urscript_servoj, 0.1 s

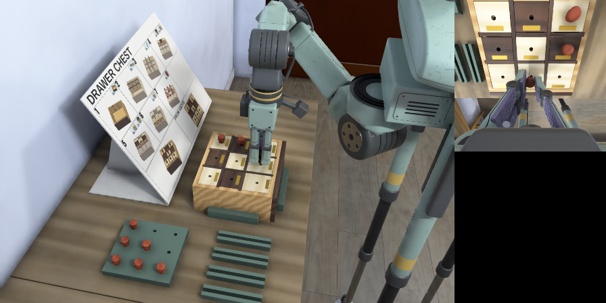R joints 53 107 -51 137 -50 102 -86, 457 96 112, 1 1 -100, 0 -100 -1, 14. Torso joints 579. Base. Camera 383 802 720, 16 -74 -65, -98 -21 0
servoj([0.9222, 1.8592, -0.8940, 2.3841, -0.8748, 1.7735, -1.4997])
rq_move(224)
set_torso([0.579])
set_base([0.000, 0.000, 0.0000])

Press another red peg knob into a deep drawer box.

servoj([0.9240, 1.8556, -0.8982, 2.3876, -0.8744, 1.7750, -1.5006])
rq_move(239)
